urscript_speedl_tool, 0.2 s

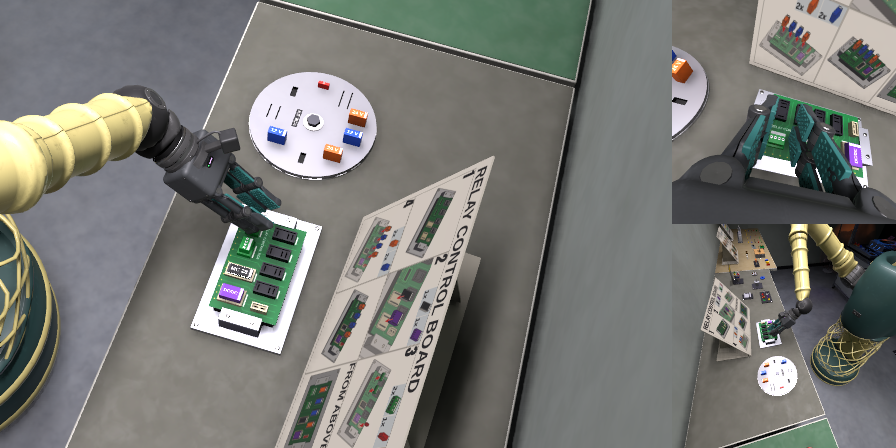R -12 1210 698, 72 67 -20, -27 0 -96, 25. Camera 1296, 7 87 49, 100 -8 0

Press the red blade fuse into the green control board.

speedl(in_tool([0.052, -0.089, -0.041, 0.00, 0.00, 0.00]), a=5)
rq_move(198)
